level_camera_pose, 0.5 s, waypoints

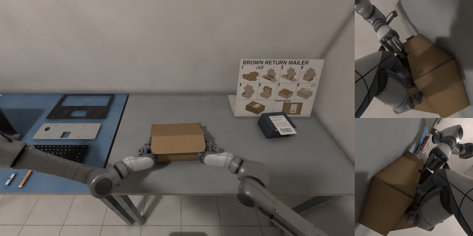R 105 565 389, -25 14 96, -97 0 -25, 1, tips 17 39 133, 25 57 135, 5 57 135, -11 47 60. L -103 565 379, 17 14 98, -99 0 17, 0, tips 17 -38 133, 18 -56 135, 7 -48 68, -11 -46 60. Base. Head 0 47. Camera 659, 0 73 68, 100 0 0
R526641347475514596403500475001t500500500i500500500m500500500r500500500 L474641345517514598401500517000t500500500i500500500m500500500r500500500 B500500500 E500500

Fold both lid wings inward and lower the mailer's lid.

R526641347475514596403500475039t497483501i501528499m501520500r500497509 L474641345517514598401500517011t499507501i498487500m500501509r500502508
